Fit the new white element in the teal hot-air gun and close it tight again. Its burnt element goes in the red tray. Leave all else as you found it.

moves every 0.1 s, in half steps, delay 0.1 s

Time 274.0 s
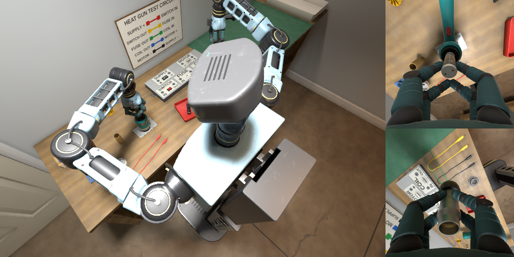C561 R528647463500600500524500403007t519488629i519511629m481511629r481488630e581618414 L431677372497600499596503527017t519516630i519483630m481497626r481506626e418616297

L499526496
Lt500472485i500541473
hold
L499516496
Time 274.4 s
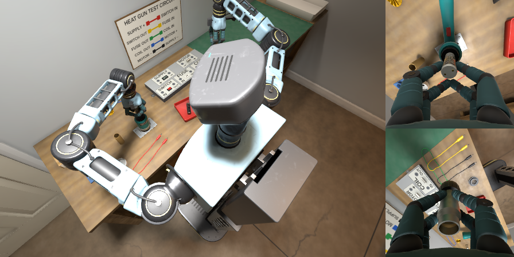C561 R528647462500600500524500403007t519488629i519511629m481511629r481488630e581618414 L431677372496600501596503527016t519515629i519483630m481497626r481506626e418616297

L499508496
L499502496
L499498498
L499496498
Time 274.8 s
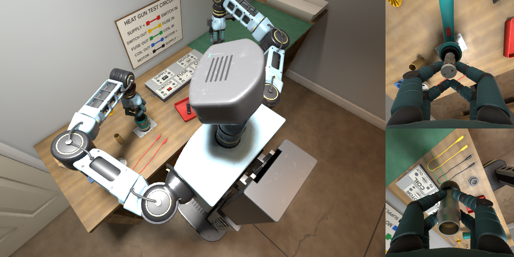C561 R528647463500600500524500403007t519488629i519511629m481511629r481488630e581618414 L431677372497600500596503527016t519515629i519483630m481497626r481506626e418616296

L499496498
hold
hold
Lt500479490i500533482m500520486r500479487
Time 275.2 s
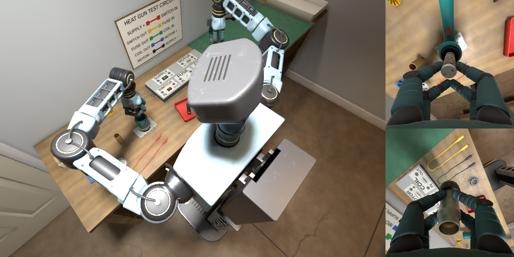C561 R528647463500600500524500403007t519488629i519511629m481511629r481488630e581618414 L431677372497600499596503527017t518515629i519483630m481497626r481506626e418616297

Lt500493497i500512495m500507496r500492496
Lt500501500i500499500m500499500r500501500
Lt500503500i500497500m500497500r500503500
Lt500504500i500495500m500496500r500505500
Lt500508501i500493500m500487503r500511502
Lt500508501m500485504r500513503
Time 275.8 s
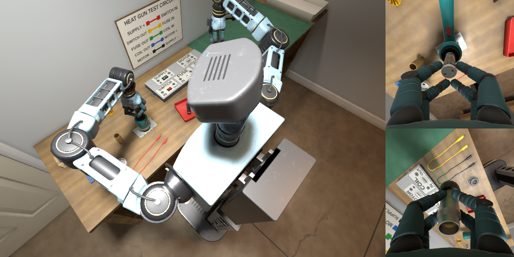C561 R528647463500600500524500403007t519488629i519511629m481511629r481488630e581618414 L431677372497600499596503527025t518520630i519479631m481493626r481510627e418616297

Lt500504501i500497500m500485504r500512504
L501496496r500508503
L501480496m500494502r500505502
L501460496t500503501i500498501m500494501r500506501
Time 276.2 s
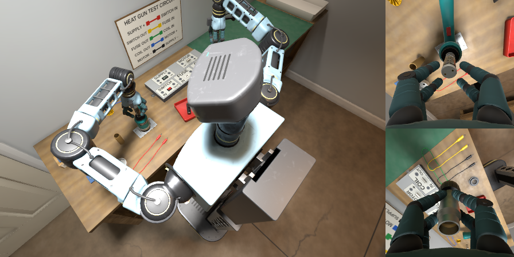C561 R528647463500600500524500403007t519488629i519511629m481511629r481488630e581618414 L431676372497600499596503527035t518525631i519474631m481478630r481523630e418616297

L495436493t500503500i500498500
L486424486500498500500t500503500m500496500
L459440463501498497500e489470462
L429468438i500499500e475484437
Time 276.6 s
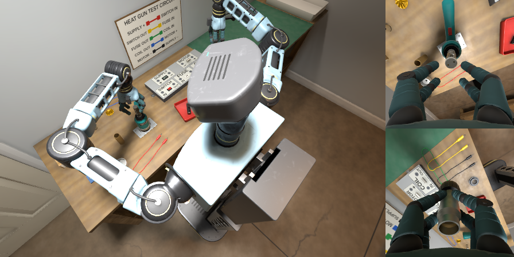C561 R528647463500600500524500403007t519488629i519511629m481511629r481488630e581618414 L430667371497600499596503527039t518528631i519473631m481473631r481527631e418612296

L403500418501498497500e467502418
L391522409
L395548412499496498500
L404570419499496498500
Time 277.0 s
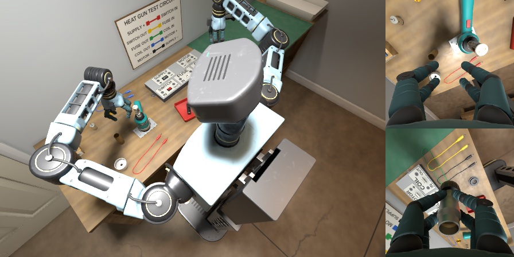C561 R528647463500600500524500403007t519488629i519511629m481511629r481488630e581618414 L416667360499600500596501528040t518528631i519472631m481472631r481528631e413611285

L424592434
L442606449
L463606467500498500500
L480596479
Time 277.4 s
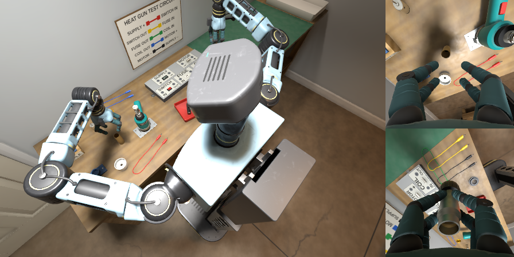C561 R528647463500600500524500403007t519488629i519511629m481511629r481488630e581618414 L404681350500600500595500530040t518528631i519472631m481472631r481528631e410617275

L492574490502498499500
L498554494
L501532496
hold
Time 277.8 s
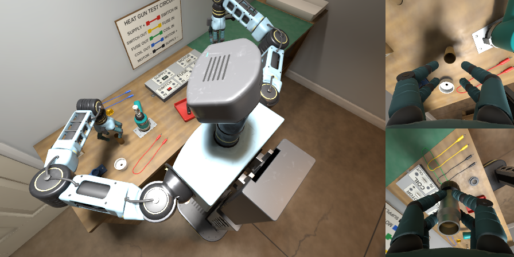C561 R528647463500600500524500403007t519488629i519511629m481511629r481488630e581618414 L402692349500600500595500531040t518528631i519472631m481472631r481528631e409623274

hold
hold
hold
L499518498
L499536498
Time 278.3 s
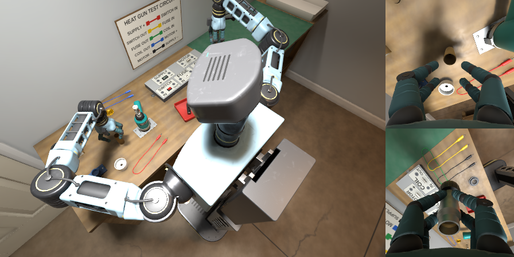C561 R528647463500600500524500403007t519488629i519511629m481511629r481488630e581618414 L402694349500600500595500531040t518528631i519472631m481472631r481528631e409624273

L501554497
L501562497t500494500i500506500m500505500r500495500
L501556496t500490500i500510500
L501546496t500495500i500505500m500505500r500495500
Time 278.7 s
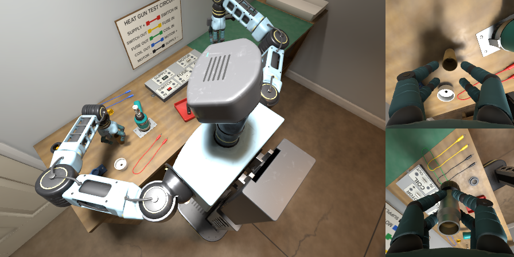C561 R528647463500600500524500403007t519488629i519511629m481511629r481488630e581618414 L402702349500600500595500531035t518526631i519474631m481474631r481526631e410627275

L501528496t500495500i500505500m500505500r500495500
Lt500501500i500499500m500505500r500495500
Lt500499500i500502500m500501500r500499500
Lt500496499i500507498m500505498r500495498
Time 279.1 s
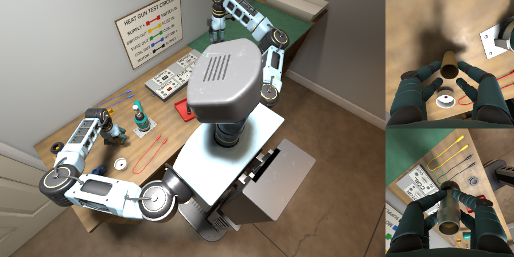C561 R528647463500600500524500403007t519488629i519511629m481511629r481488630e581618414 L402706349500600500595500531028t518521631i519478631m481479631r481520631e410629275

Lt500494498i500509497m500506497r500494497
Lt500493498i500509497m500507498r500493498
Li500509498
hold
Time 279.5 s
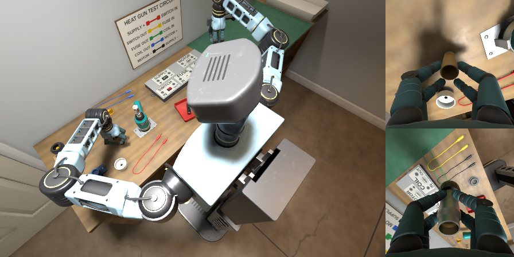C561 R528647463500600500524500403007t519488629i519511629m481511629r481488630e581618414 L402707349500600500595500531024t518520631i519480631m481485629r481515629e410629275

L499496498
L499482498
L499462498e499478503
L501430497
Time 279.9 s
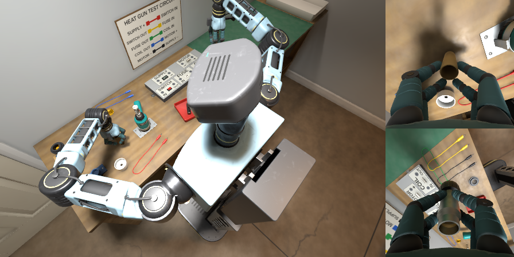C561 R528647463500600500524500403007t519488629i519511629m481511629r481488630e581618414 L402705349500600500595500531024t518520631i519479631m481487629r481513629e410629275

L504402499
L510376503
L519362510
L531360521
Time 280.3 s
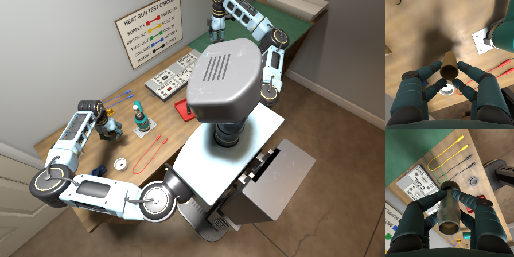C561 R528647463500600500524500403007t519488629i519511629m481511629r481488630e581618414 L402691349500600501595500531024t518520631i519479631m481487629r481513629e409623274

L543362531
L558372543
L572382553
L583392562
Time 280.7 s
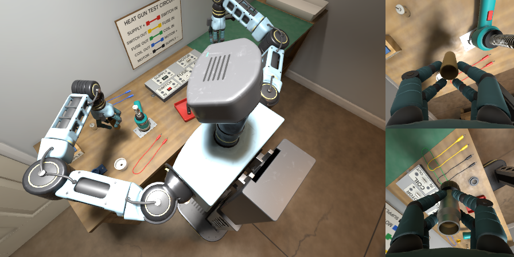C561 R528647463500600500524500403007t519488629i519511629m481511629r481488630e581618414 L409670355500600500595500531024t518520631i519479631m481487629r481513629e411615276

L590402568e534450579
L590412568
L586424563
L571452551
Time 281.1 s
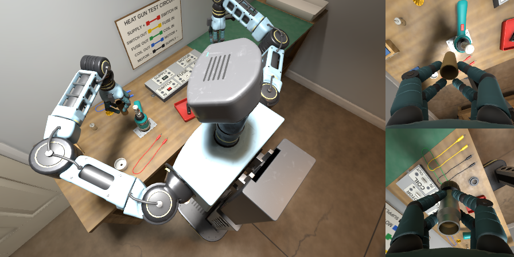C561 R528647463500600500524500403007t519488629i519511629m481511629r481488630e581618414 L422655365500600500595500531024t518520631i519479631m481487629r481513629e415608287

L554484538
L533510520
L516522509
L506520500
